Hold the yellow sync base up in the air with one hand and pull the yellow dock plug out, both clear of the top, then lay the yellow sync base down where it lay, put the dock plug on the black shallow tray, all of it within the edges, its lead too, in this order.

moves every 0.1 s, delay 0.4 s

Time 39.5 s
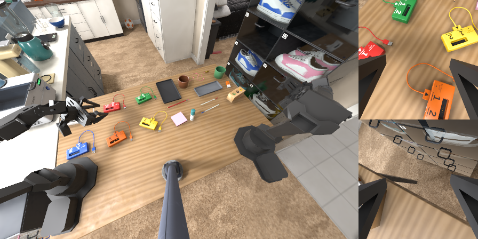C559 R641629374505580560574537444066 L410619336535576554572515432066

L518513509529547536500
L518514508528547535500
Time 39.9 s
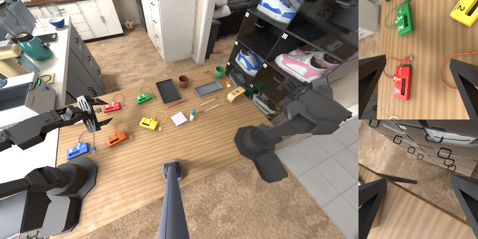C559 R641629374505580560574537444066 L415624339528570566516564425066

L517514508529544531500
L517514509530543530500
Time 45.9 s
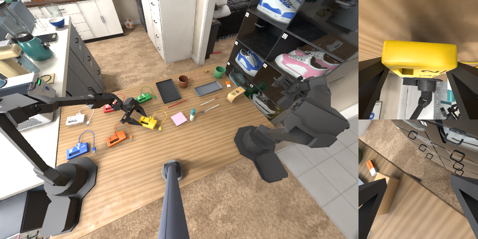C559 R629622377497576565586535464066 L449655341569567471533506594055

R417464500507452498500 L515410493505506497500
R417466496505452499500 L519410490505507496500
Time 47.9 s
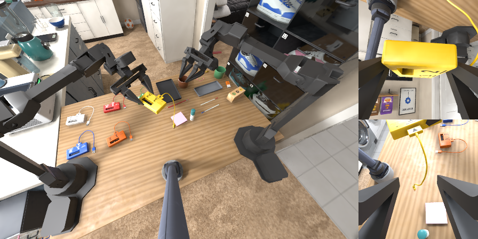C559 R501586349445562445437512577039 L470594330562564456557501582055

hold
hold
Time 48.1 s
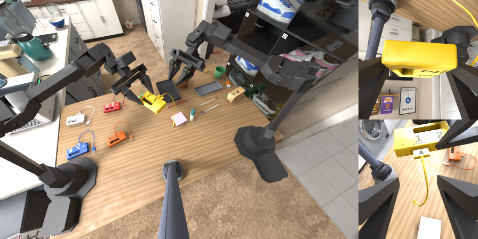C559 R492585343451561438424506565039 L471594330562564456557501582055

hold
hold
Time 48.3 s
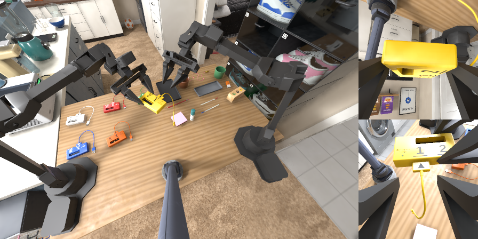C559 R488585340454561435420504559039 L471594330562564456557501582055

hold
hold
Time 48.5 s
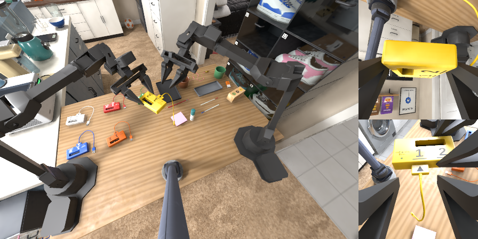C559 R487585340455560434419503559039 L471594330562564456557501582055

hold
hold
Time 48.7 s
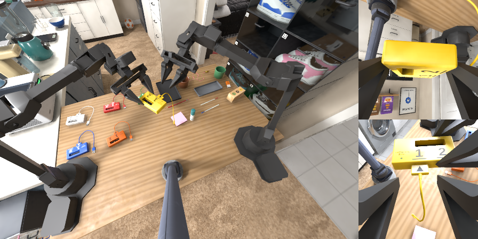C559 R487585340455560434419503559039 L471594330562564456557501582055

hold
hold
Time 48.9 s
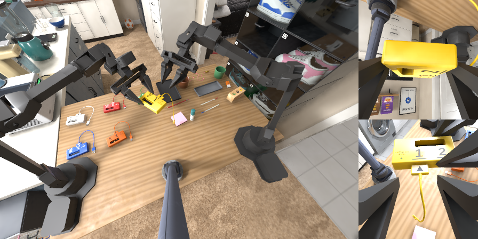C559 R487585340455560434419503559039 L471594330562564456557501582055

hold
hold
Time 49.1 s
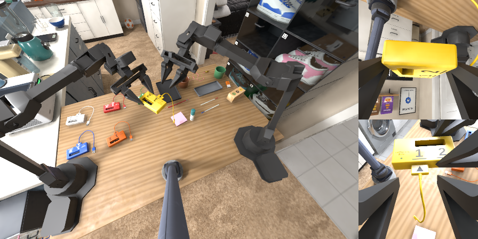C559 R487585340455560434419503559039 L471594330562564456557501582055

hold
hold
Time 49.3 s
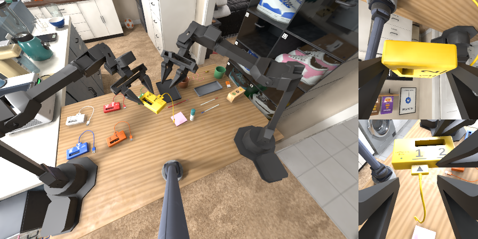C559 R487585340455560434419503559039 L471594330562564456557501582055

hold
hold
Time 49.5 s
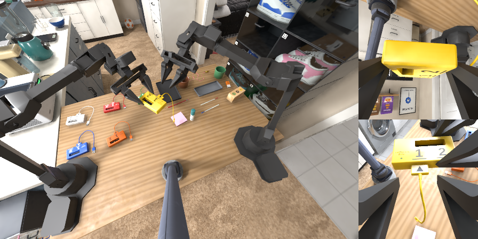C559 R487585340455560434419503559039 L471594330562564456557501582055

hold
hold
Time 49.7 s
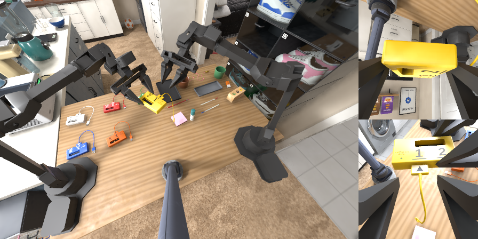C559 R487585340455560434419503559039 L471594330562564456557501582055

hold
hold
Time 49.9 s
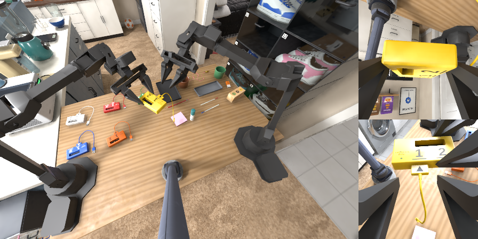C559 R487585340455560434419503559039 L471594330562564456557501582055

hold
R497493496
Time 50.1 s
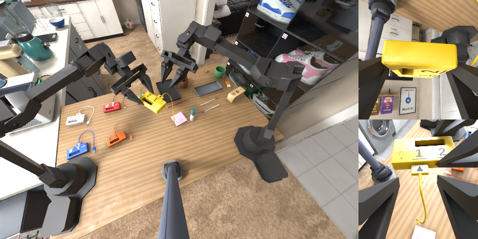C559 R487585340455560434419503559039 L471594330562564456557501582055

R494497493502500502500
R488504488502500501500
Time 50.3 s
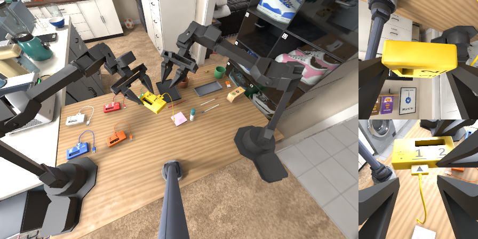C559 R487585340455560434419503559039 L471594330562564456557501582055

R484511483501501499500
R485513482500501498500
R489509485500501498500
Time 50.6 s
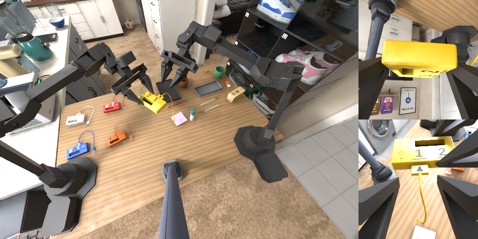C559 R487585340455560434419503559039 L471594330562564456557501582055

R494503491
hold
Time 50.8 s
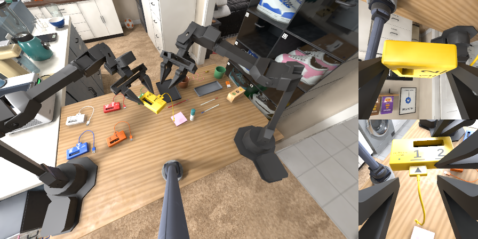C559 R486585340454561435419502559039 L471594330562564456557501582055

hold
hold
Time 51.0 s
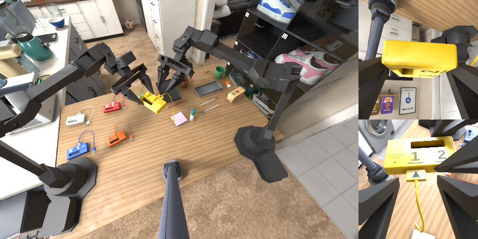C559 R483588337455562436420503559039 L471594330562564456557501582055

R500497494500499502500
R500498490499498503500
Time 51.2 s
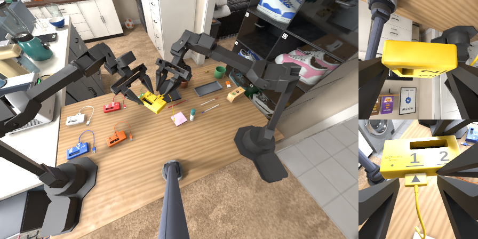C559 R482590335455562436420504560039 L471594330562564456557501582055

R499498487499497504500
R499495485500497505500
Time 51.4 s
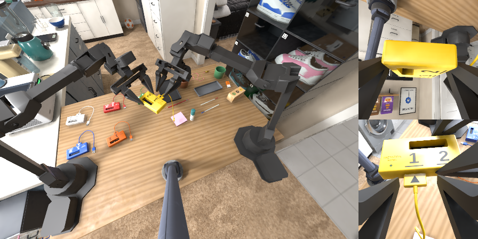C559 R482590335455562436420504560039 L471594330562564456557501582055

R499492488500498505500
R500489491501499504461
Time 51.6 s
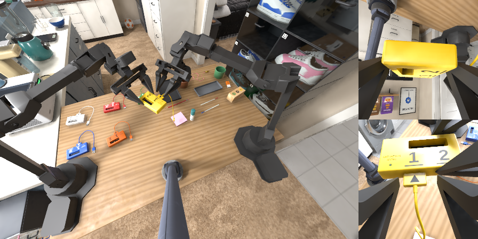C559 R482591335456562436420505560039 L471594330562564456557501582055

hold
R502486494501499504500
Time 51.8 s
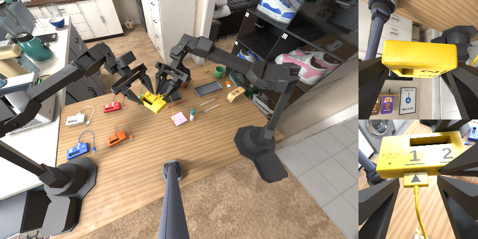C559 R481593334456562435419505559039 L471594330562564456557501582055

hold
L503488497
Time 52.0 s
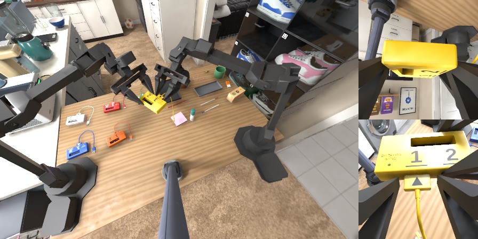C559 R481594332456561434419505558039 L471594330562564455557501582055

hold
hold
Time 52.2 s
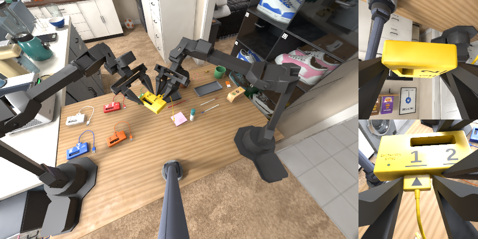C559 R481594332456561434419505558026 L471594331562564455557501582055

hold
R503486496 L503488497
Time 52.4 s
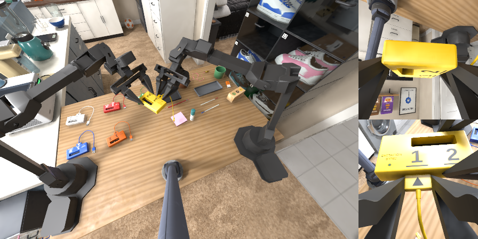C559 R481594332456561434419505558025 L471594331562564455557501582055

R504486498 L502488496
R507485503 L501489494
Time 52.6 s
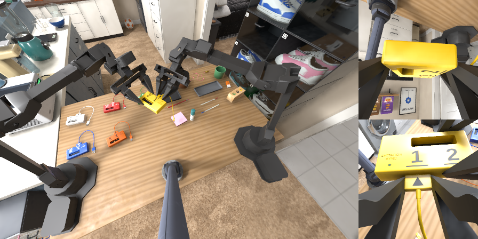C559 R481594332456561434419505558025 L471594330562564455557501582055

R511485509 L499489492
R515485516 L497489489
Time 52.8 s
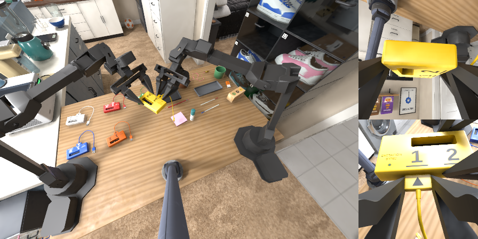C559 R481594332456561434419505558025 L471594330562564455557501582055

R518484524 L494489486
R522484532 L491489485
R525484541 L488490485
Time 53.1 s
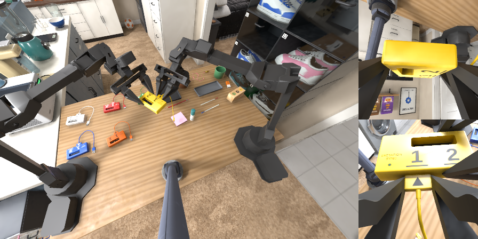C559 R481594332456561434418504558025 L471594330562564455557501582055

R527485548 L486491486
R521484536 L490488490
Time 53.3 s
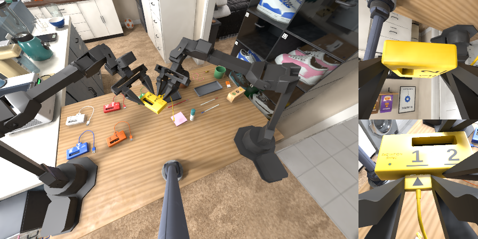C559 R481594332458561433417504556025 L471594330564563455557501582055

R512484512
R507484502 L495486495
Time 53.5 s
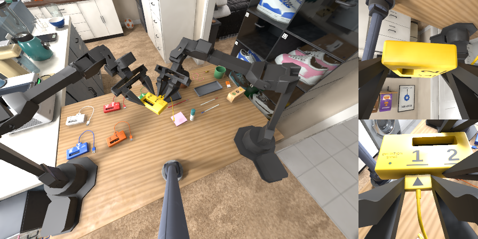C559 R482593331459560431416505554025 L472594329565562456556500583055

hold
hold
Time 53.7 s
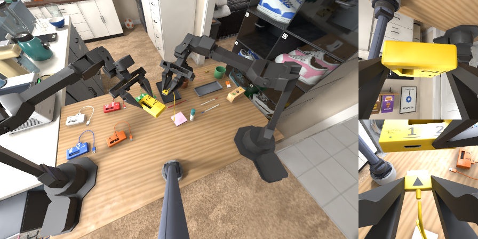C559 R487594342457560433418505558025 L470595326562564455558502582055

R503484501
hold
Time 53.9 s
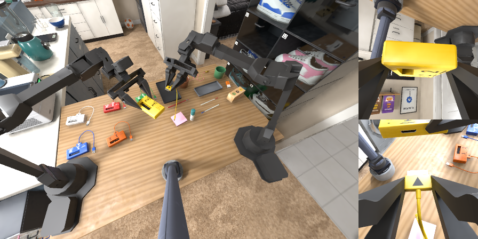C559 R489594345457560433419506558025 L469595325562564454558502582055

hold
hold
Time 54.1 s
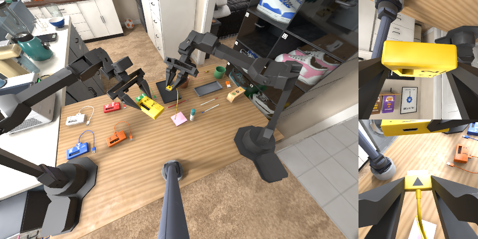C559 R489594345457560433418505557025 L469595325562564454558502582055

hold
hold
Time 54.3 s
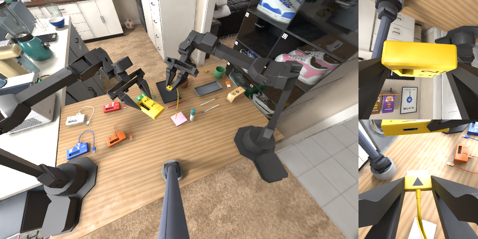C559 R490594345457560433418505557025 L469595325562564454558502582055

hold
hold
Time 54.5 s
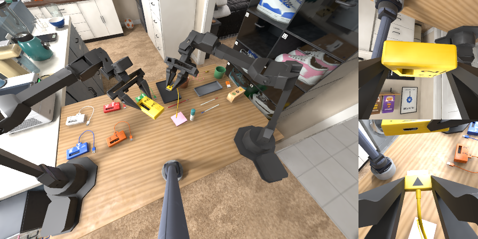C559 R490594345457560433418505557025 L469595325562564454558502582055

hold
hold
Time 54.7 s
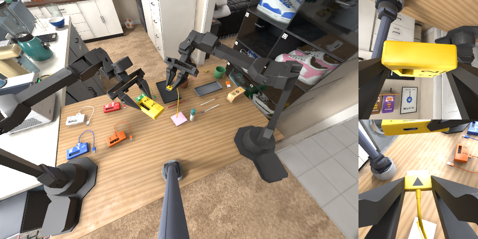C559 R490594345457560433418505557025 L469595325562564454558502582055

hold
hold
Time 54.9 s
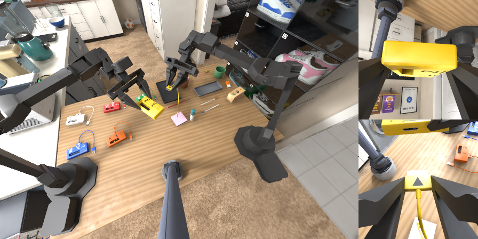C559 R490594345457560433418505557025 L469595325562564454558502582055

hold
hold
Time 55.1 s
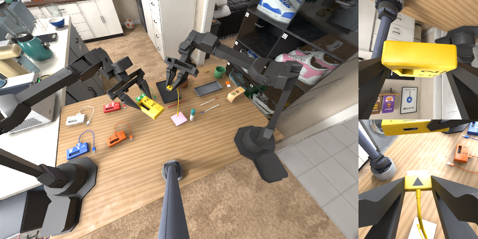C559 R490594345457560433418505557025 L469595325562564454558502582055

hold
hold
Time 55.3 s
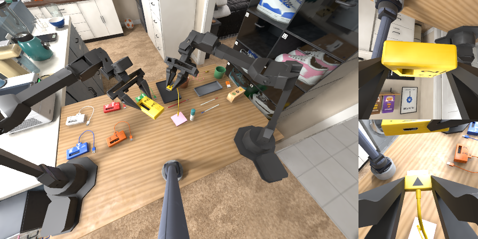C559 R490594345457560433418505557025 L469595325562564454558502582055

hold
hold
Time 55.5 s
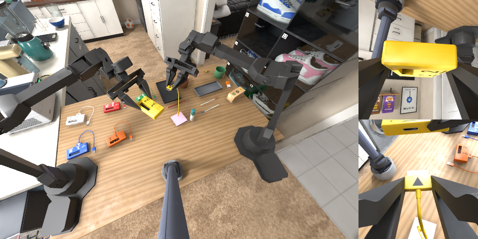C559 R490594345457560433418505557025 L469595325562564454558502582055

hold
hold
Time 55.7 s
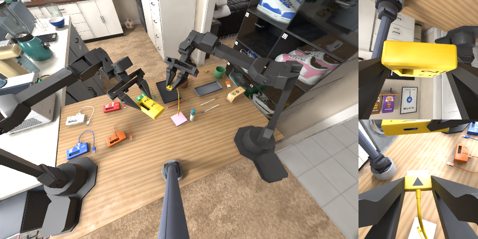C559 R490594345457560433418505557025 L469595325562564454558502582055

hold
hold
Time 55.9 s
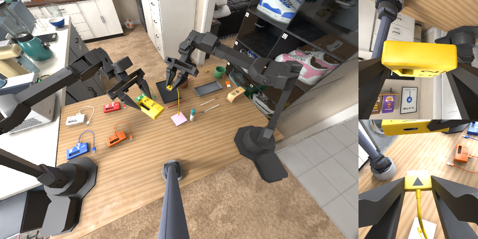C559 R490594345457560433418505557025 L469595325562564454558502582055

hold
hold
